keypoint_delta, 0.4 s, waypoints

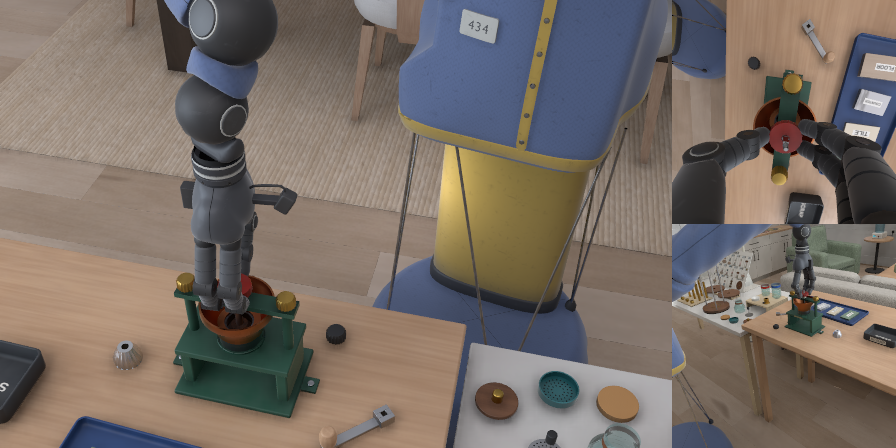R -133 738 713, 0 100 0, -18 0 -98, 34, tips 0 -29 176, 15 28 178, -15 28 178. Camera 925, 0 67 74, 100 0 0

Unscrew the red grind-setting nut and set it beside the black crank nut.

R498498499472501482531501520t500514496i500490497m500490497
